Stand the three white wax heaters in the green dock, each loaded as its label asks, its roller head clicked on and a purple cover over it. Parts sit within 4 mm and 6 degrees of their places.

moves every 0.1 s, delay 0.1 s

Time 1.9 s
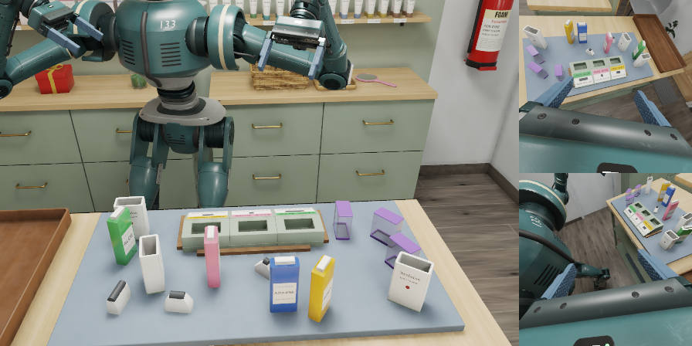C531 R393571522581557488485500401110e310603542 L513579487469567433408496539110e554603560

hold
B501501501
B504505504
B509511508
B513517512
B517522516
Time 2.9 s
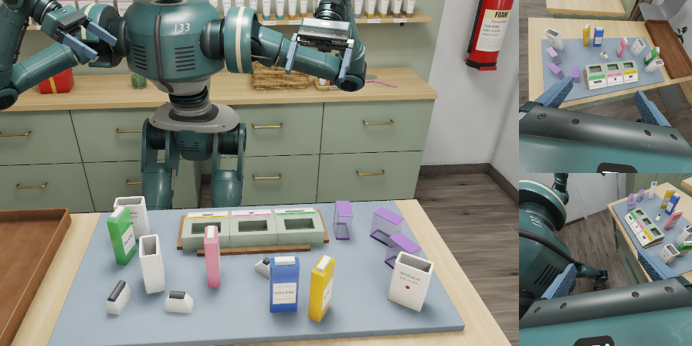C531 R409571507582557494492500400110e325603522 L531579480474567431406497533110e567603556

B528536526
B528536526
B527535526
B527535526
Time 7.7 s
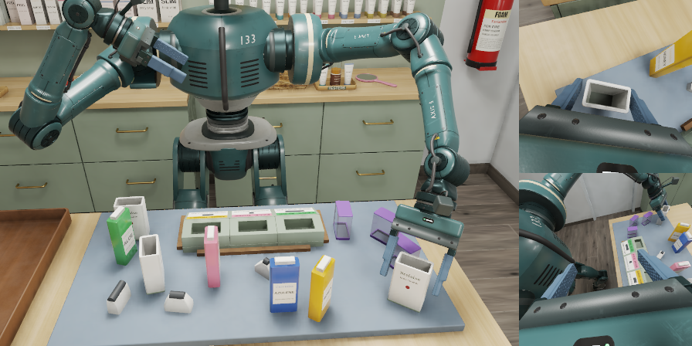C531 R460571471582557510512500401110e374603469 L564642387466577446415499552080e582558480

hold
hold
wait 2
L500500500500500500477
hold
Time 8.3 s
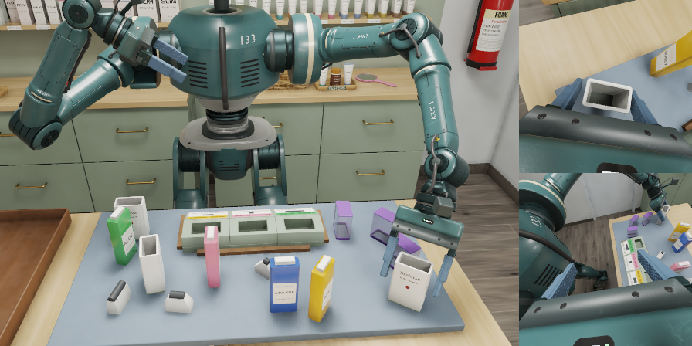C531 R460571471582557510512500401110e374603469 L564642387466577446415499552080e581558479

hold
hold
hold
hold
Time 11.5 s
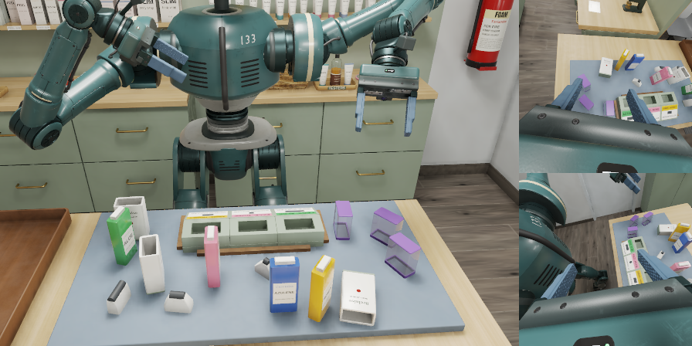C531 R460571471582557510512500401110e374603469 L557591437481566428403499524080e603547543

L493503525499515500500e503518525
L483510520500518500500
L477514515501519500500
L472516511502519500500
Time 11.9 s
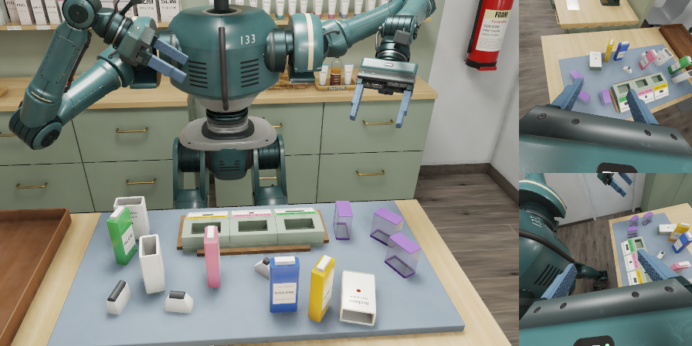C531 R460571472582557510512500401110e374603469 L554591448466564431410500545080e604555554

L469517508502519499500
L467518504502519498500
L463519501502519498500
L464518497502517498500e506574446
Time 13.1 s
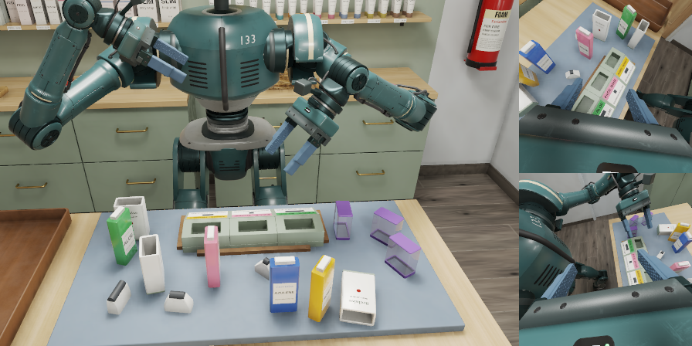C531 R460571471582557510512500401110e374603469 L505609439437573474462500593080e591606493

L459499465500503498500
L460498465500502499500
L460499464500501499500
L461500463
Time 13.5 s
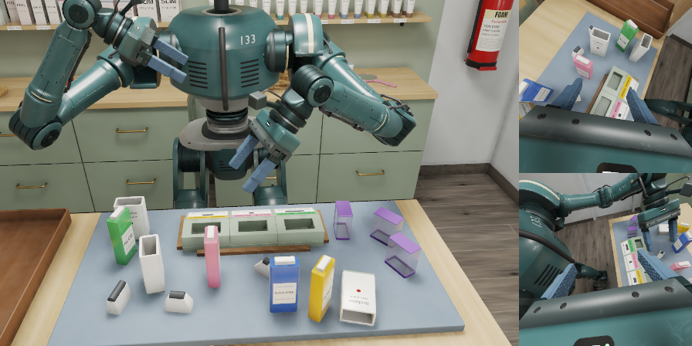C531 R460571471582557510512500401110e374603469 L486609424438576480468499595080e573605475

L460502463500500500500
L460506465500500500500
L459514471500501500500
L459522478499503500500
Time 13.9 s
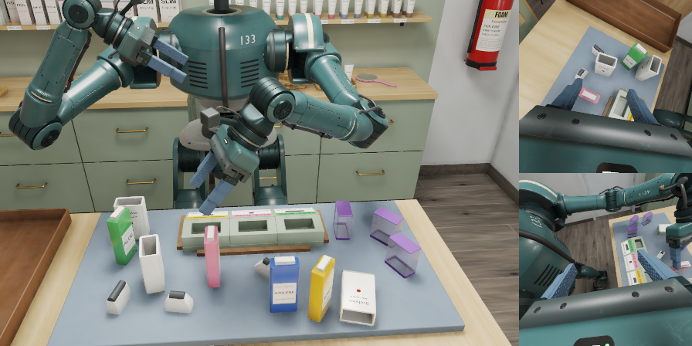C531 R460571471582557510512500401110e374603469 L469610408439577481469499595080e553600464

L464529488499504501500
L472531496500505501500
L480526500500504501500
L486519501500503501500
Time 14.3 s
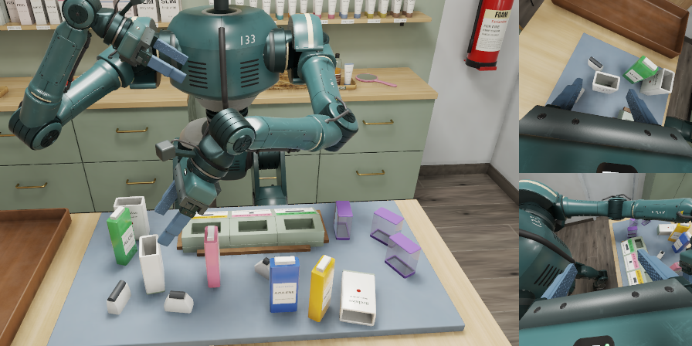C531 R460571471582557510512500401110e374603469 L453622403438577485476499597080e538601461

L494509501
L499503501
hold
hold
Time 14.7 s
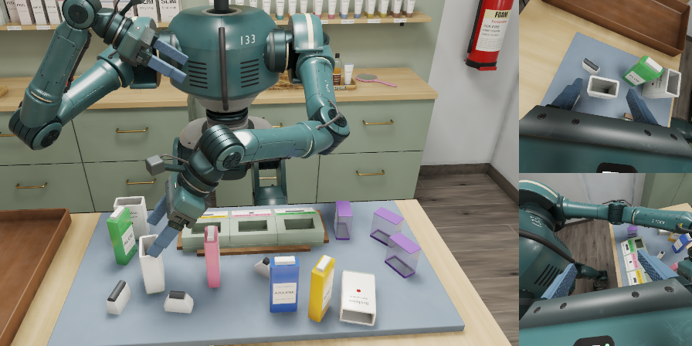C531 R460571471582557510512500401110e374603469 L449627403437577487479499598080e535603462

L496504498
L492509497
L492513497499499500500
L493515498
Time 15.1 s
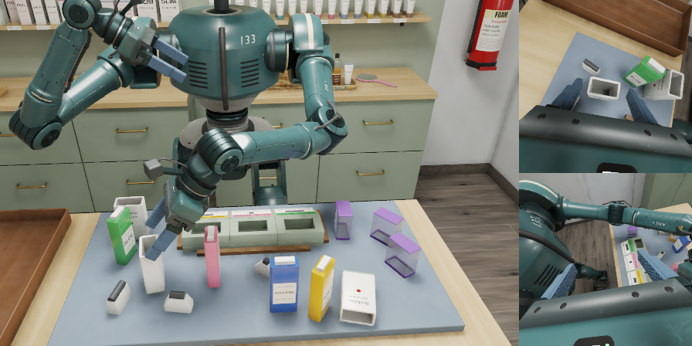C531 R460571471582557510512500401110e374603469 L447629402437577487479499598080e533603462

L497513499
L499509500
L500505500
hold
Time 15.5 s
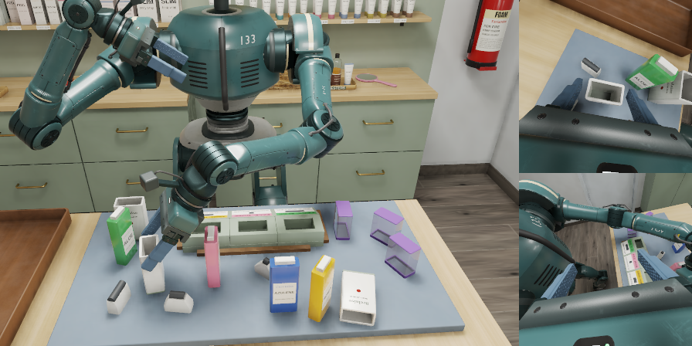C531 R460571471582557510512500401110e374603469 L445634402437577486478500598080e532605463

hold
L500500500500500500477
hold
hold
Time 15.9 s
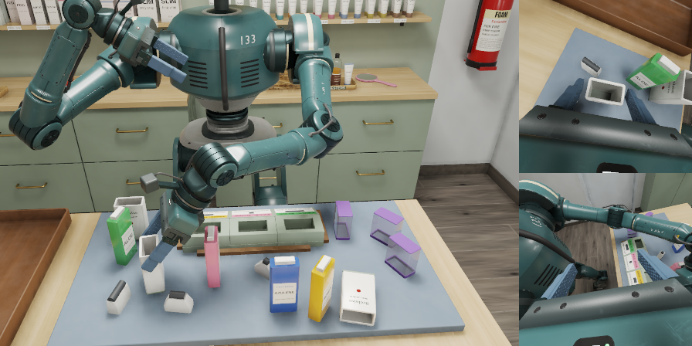C531 R460571471582557510512500401110e374603469 L445635402437577486478500597071e532605463

hold
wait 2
L501498500500500500496
L504488501500498500500
L507475503500495500500
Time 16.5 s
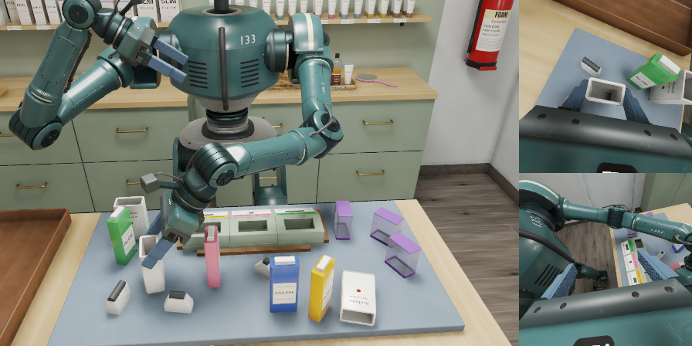C531 R460571471582557510512500401110e374603469 L446635402437577486478500597060e532605463

L514462505500490500500
L519454507500486500500e523489498
L522451508500484500500e521487498
L523450508500483501500
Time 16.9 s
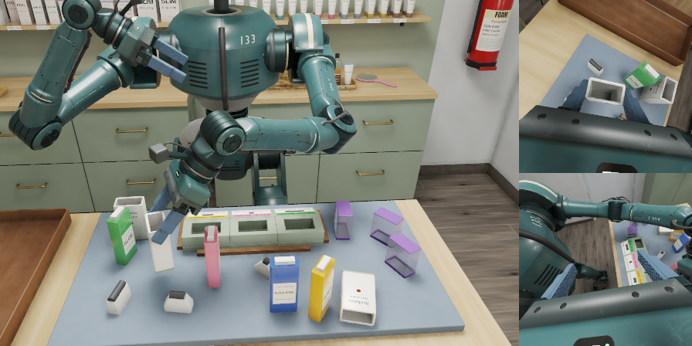C531 R460571471582557510512500401110e374603469 L451620404440577477464500593060e539601462

L524451508500482501500
L525453508500481500500
L528458510501481500500
L532462512501481500500
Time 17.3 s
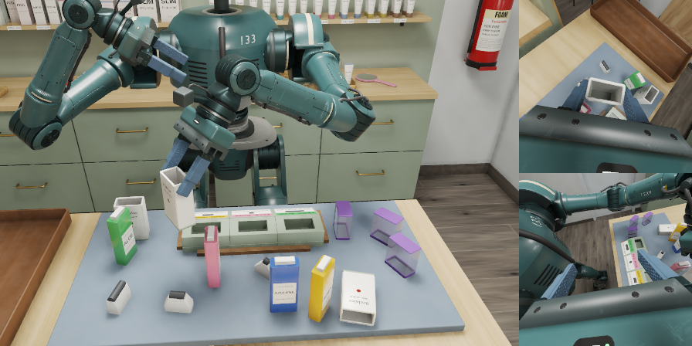C531 R460571471582557510512500401110e374603469 L462599408448576462440500580060e548593461

L537471515500481500500
L541480517500481500500
L544492518501481500500
L546502519501481500500
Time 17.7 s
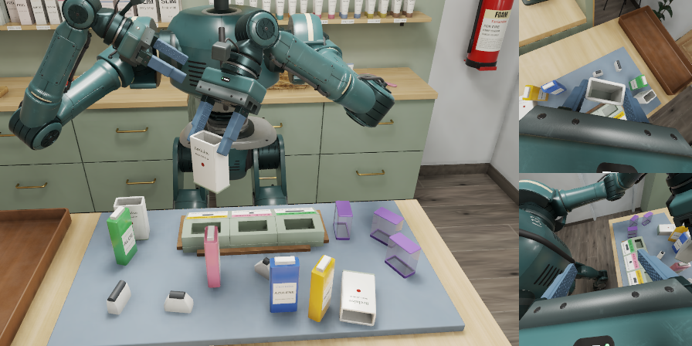C531 R460571471582557510512500401110e374603469 L478586414461577449420499560060e558586463

L545514519501481500500
L543523518501481500500
L540532517500481500500
L537539516501482499500e531512522
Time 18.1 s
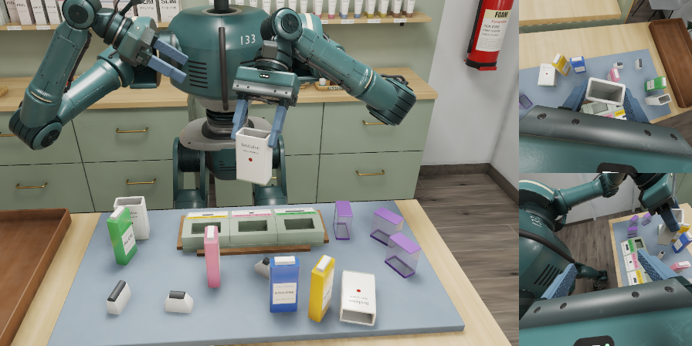C531 R460571471582557510512500401110e374603469 L498590423477577440406498534060e571590470

L534544515501482499500e526513522
L530544513501483500500e520518521
L527541512500486500500
L523535510500489500500
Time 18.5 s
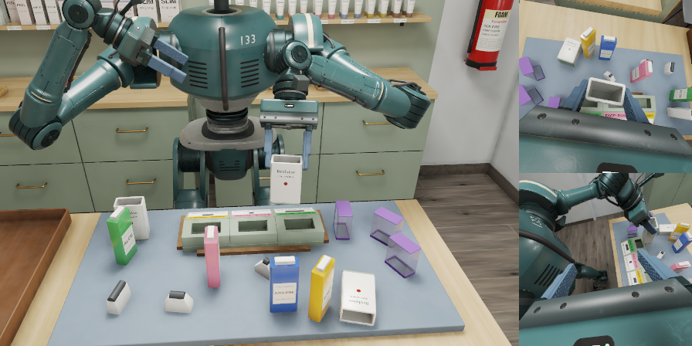C531 R460571471582557510512500401110e374603469 L513609429494577437400498507060e583597479

L516528508500492500500
L508519504500496500500
L503510502501498500500
hold
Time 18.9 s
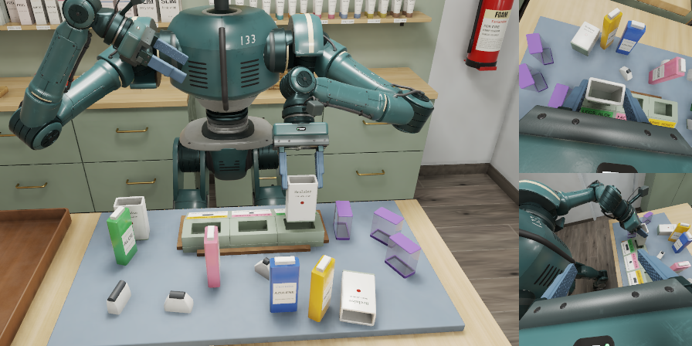C531 R460571471582557510512500401110e374603469 L520621433502577436400498495060e588602487

hold
L499502500
L498505501
L499506501
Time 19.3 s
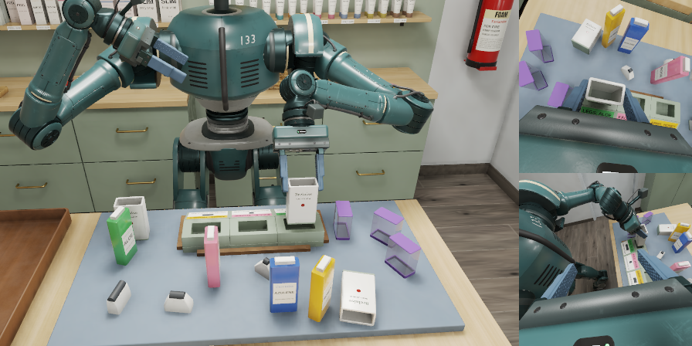C531 R460571471582557510512500401110e374603469 L520622433502578437400498494060e588603487

L500506500
L500505500
L500505500
L500506500
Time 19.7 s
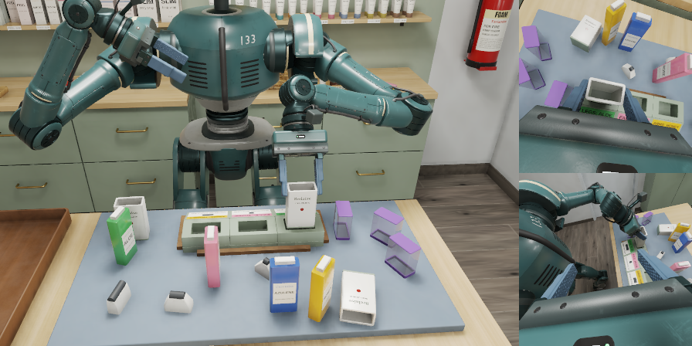C531 R460571471582557510512500401110e374603469 L520625433502578437400498494060e588604487

L500507500
L500508501
L500509501
L500508500
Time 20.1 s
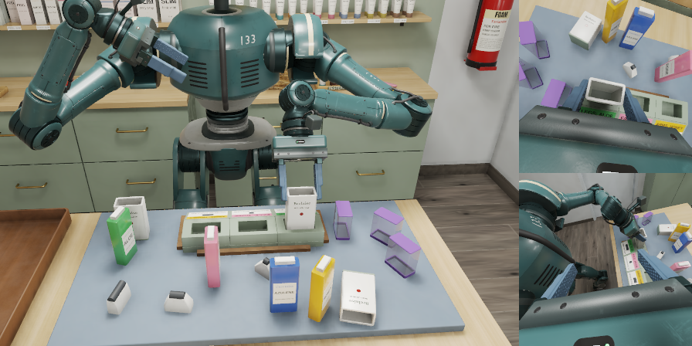C531 R460571471582557510512500401110e374603469 L520628433502578437400498494060e588606488

L500507500
L500505500
L500503500
L500502500
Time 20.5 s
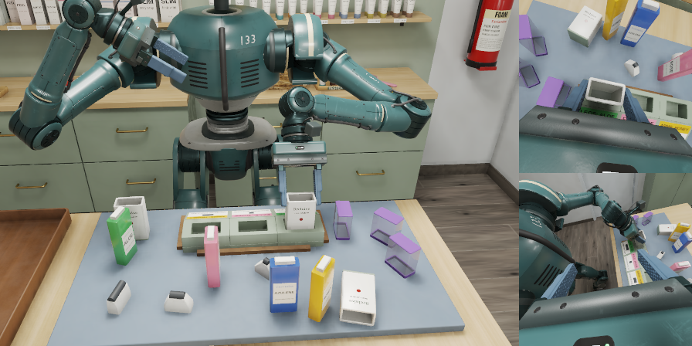C531 R460571471582557510512500401110e374603469 L520631433502577437400498494060e588607489

hold
hold
R497496494500504501460 L500502500500500500520
R494493486500508503460
R490494479500512504460
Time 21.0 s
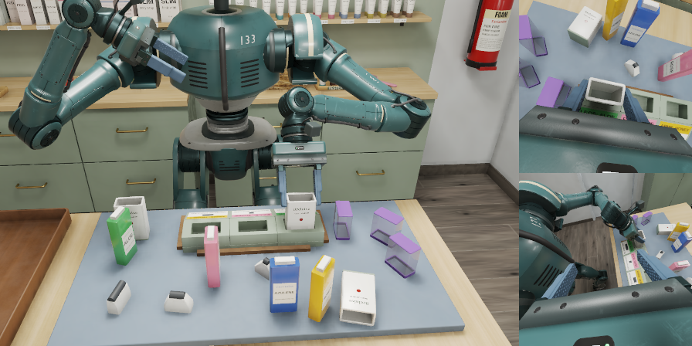C531 R459571471582557508509500400104e374602469 L520632433503577437400499494063e588607489

R487497474500515505460
R485498472500517505460
R486500473501517505467 L500498500
R487502474501517505500 L500489500
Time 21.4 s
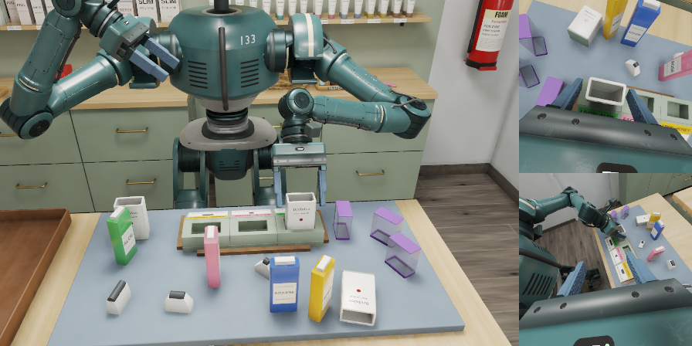C531 R454569460577563491488500401068e370596470 L520632433503577437400498494080e588607489

R487503475501517505500 L500479500500503500500
R486505476501518504500 L502478500499509500500
R487507477501518504500 L505482501498514500500
R488510479501517503500 L509489502498517500500
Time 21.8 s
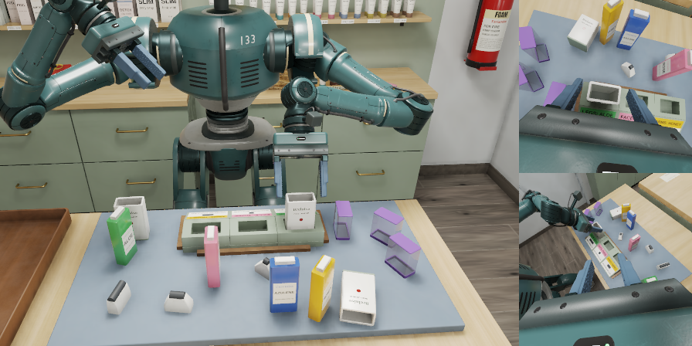C531 R448570449568568473462500407044e366592472 L520625433499577436400498500080e590604489

R489513480502517503500 L512493503498518500500
R490516482502518502500 L513495503497518501500
R490517484501518502500 L513495504497518501500
R491518486500518501500 L512495504498517501500
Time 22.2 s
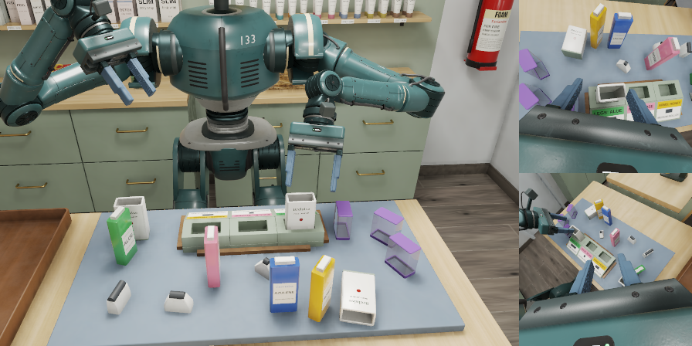C531 R444575440555572458439501421044e364591474 L525621434482574436404499526080e600598502

R492519488500518500500 L511496503498517501500
R493521489500518500500 L512496504498518501500
R493521490499518500500 L512496505498518501500
R494520491499517500500 L511496504498517501500
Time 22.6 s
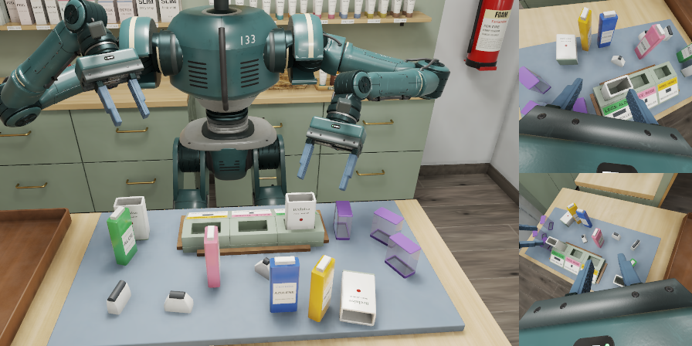C531 R440584434541572445419501441044e362593477 L530619436464572441414499551080e607592516

R494522492499517499500 L511496504498518502500
R494522493498518499500 L511497505498518502500
R494522494497518500500 L512497505498518502500
R494522493496517499500 L512496506498518502500
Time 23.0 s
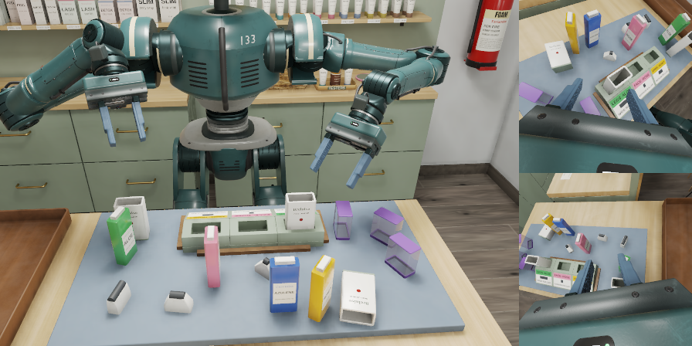C531 R437594430525571434406501465044e362597478 L535617438447569450431499572080e609587525

R494523493496517499500 L511496506498518502500
R494523493496517500500 L511496506498518502500
R494524493496517500500e508509496 L513496506499518502500
R494525493495517500500e506505496 L514496507499518503500
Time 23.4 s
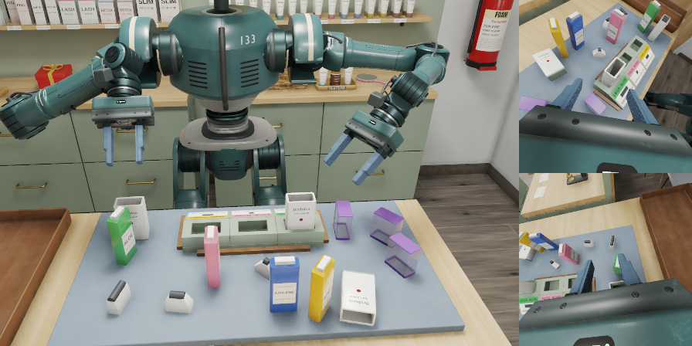C531 R435604427507566425400500491044e365602477 L540615440434566464452500588080e609586528

R493525494494517501500e506503495 L514495507499518503500
R494523494495515501500e506501494 L513495507499516502500
R494521495496512500500e506501496 L513496506499515502500
R495518496497509500500e504501497 L512497505499512502500
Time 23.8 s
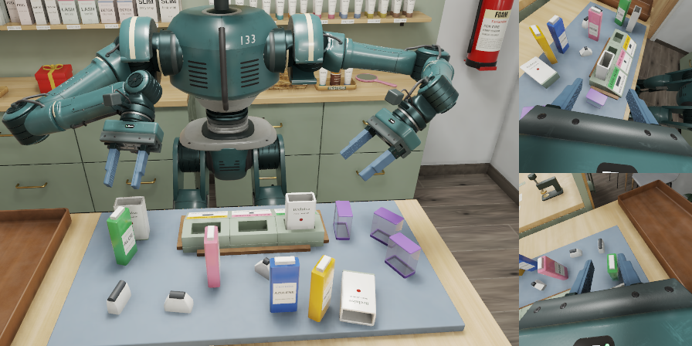C531 R432614424488560421401500516044e367603475 L547613443424562481476500597080e609587525

R497514498498506501500e503500497 L509497503500508501500
R499507499 L505499502500504500500
L501500501500501500500
hold
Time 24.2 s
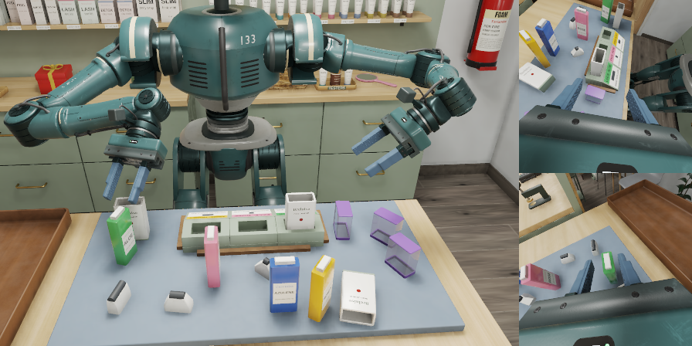C531 R430620422480557421403500525044e369604474 L551612445421561491489501599080e609589523

hold
R499505495e497495500
R497510490e494491501
R496514489e494490501
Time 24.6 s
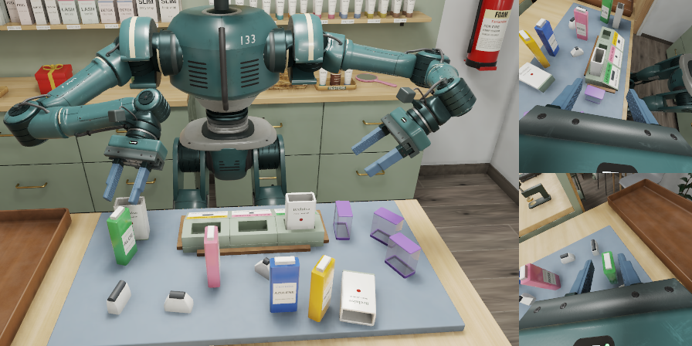C531 R430621422480557421403500525044e368603474 L551612445421561491489501599080e609589523

R497516491500500499500e496491501
R498514495
R499510499
R500506500
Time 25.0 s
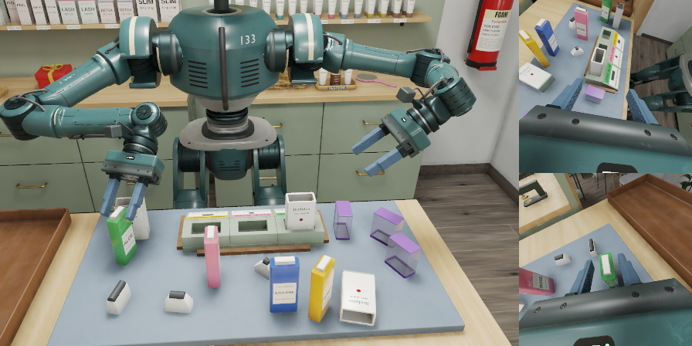C531 R429627418480558421403501525044e366600474 L551612445421561491489501599080e609589523

hold
hold
R500500500
R500500500500500500477
hold
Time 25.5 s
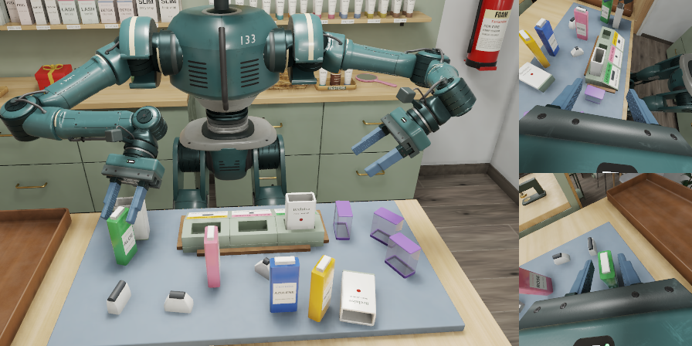C531 R429629418480558421403501525044e366601475 L551612445421561491489501599080e609589523

hold
hold
hold
hold
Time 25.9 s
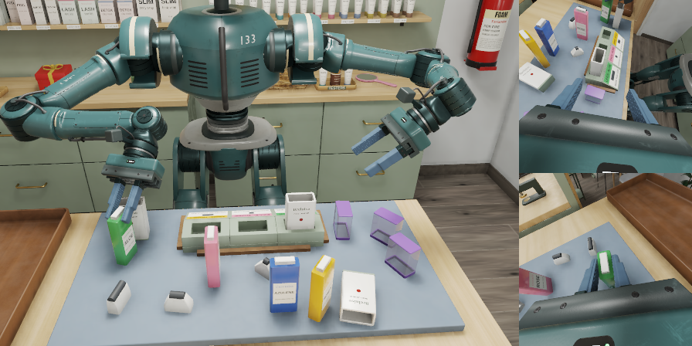C531 R429629418480558421403501525024e366601475 L551612445421561491489501599080e609589523

R501498500500499500496
R505490500500497500500
R511480501500494500500
R519472502500488500500
R524468502500484500500
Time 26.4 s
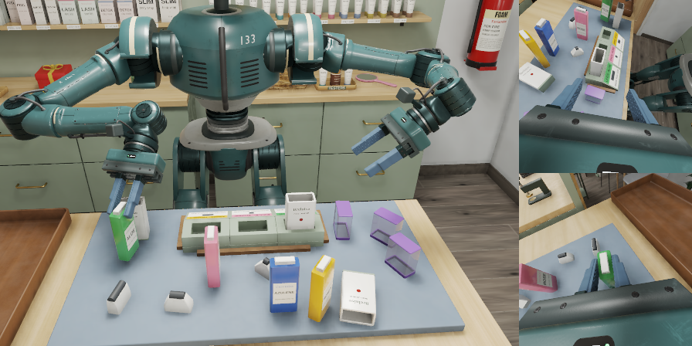C531 R431625418484558420402501520024e367599474 L550612445421561491489501599080e609589523

R525468502500482500500
R526470502500482500500
R526473502500482500500
R527474503499481500500e498484498
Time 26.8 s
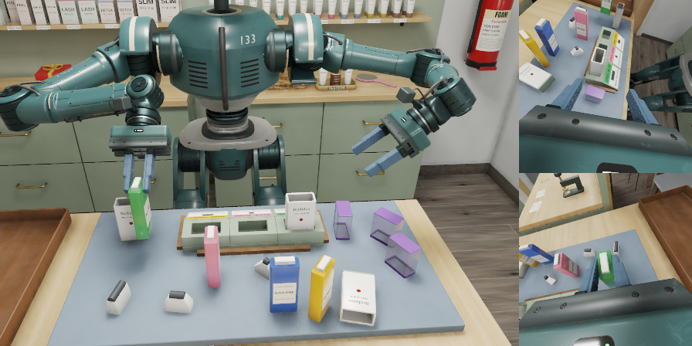C531 R442611419505558419400501494024e366593472 L551612445421561491489501599080e609589523

R527477504499482499500e499487498
R527480504500482500500
R529482504500482500500
R530484504500481500500
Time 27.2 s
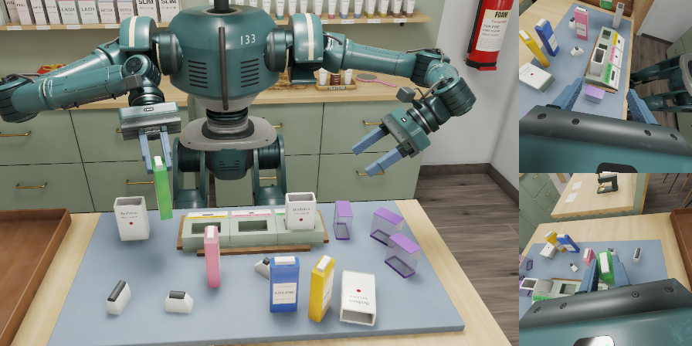C531 R454601421528558423406501467024e367588471 L550612445421561491489501599080e609589523

R530487505500482500500
R531490506500482499500
R532493506500482499500
R532494505499481500500
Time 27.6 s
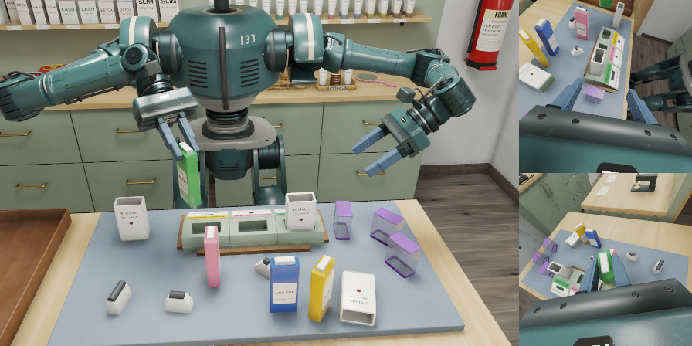C531 R468595423548558434419501442024e370586467 L551612445421561491489501599080e609589523

R532496506499481500500
R533498507500482500500e513499490
R533500507500482500500e517499489
R533500507500482500500e518500489 Le500498499
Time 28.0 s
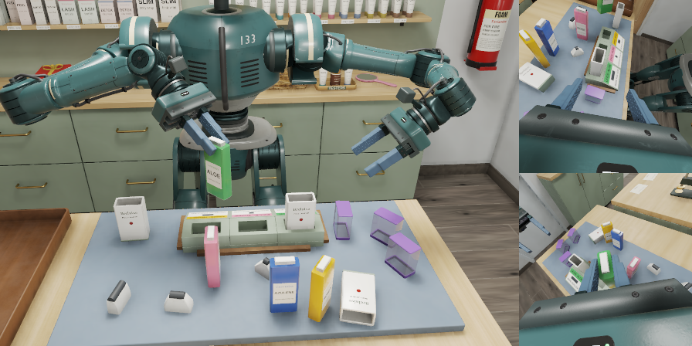C531 R483594426565557450439501421024e377586463 L550612445421561491489501599080e609589523

R533500507500482500500
R533500508500482500500
R534501508500481500500
R535501508500481500500
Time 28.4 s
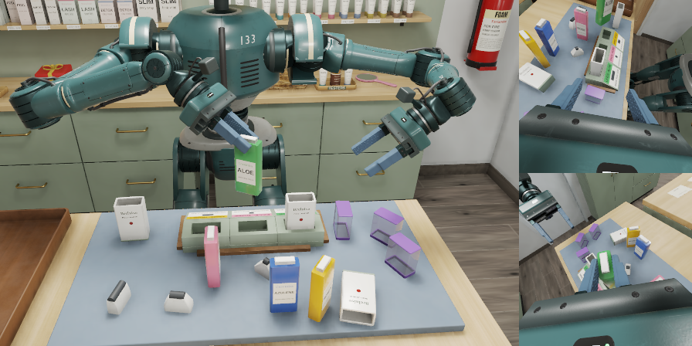C531 R497593429576558471463501407024e386586458 L550612445421561491489501599080e609588523

R536500508500482500500
R537500509500483500500
R536502508500484499500
R531505507499486499500
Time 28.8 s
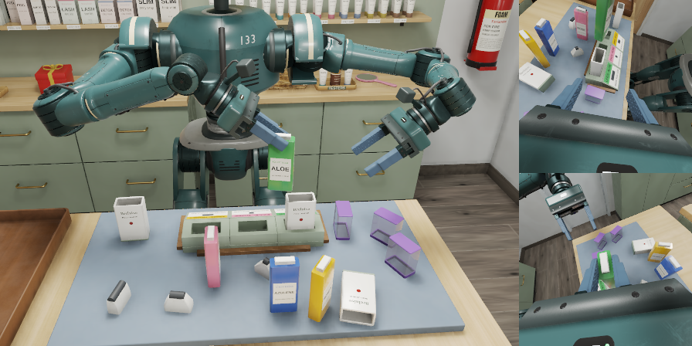C531 R514594433581558494491502400024e401588453 L550612445421561491489501599080e609588523

R518509505499490500500
R506511502500495500500
R501508500
hold
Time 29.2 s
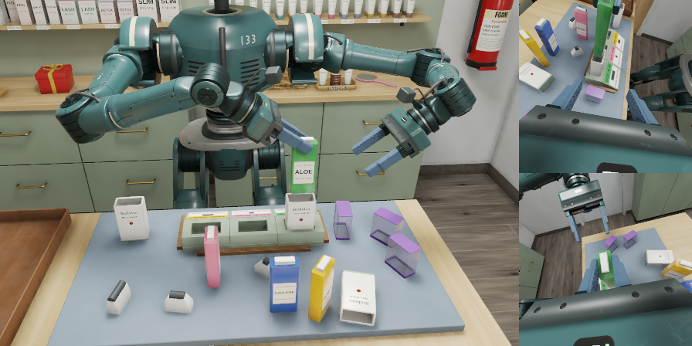C531 R522597435582557506507502400024e410591452 L551612445421561491489501599080e609588523

hold
hold
R498502500
R498504500
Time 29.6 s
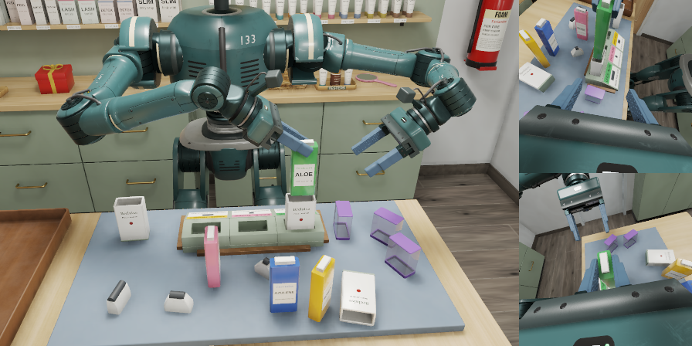C531 R523598435582557506507502400024e410591452 L551612445421561491489501599080e609588523

R499505500500499500500
R500505500
R500506500
R500506500
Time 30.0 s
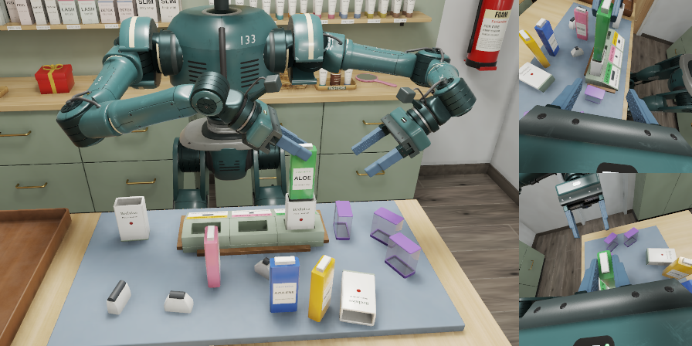C531 R522600435582557507507502400024e409593452 L551612445421561491489501599080e609588523

R500507500
R500510501
R500515500
R500519500
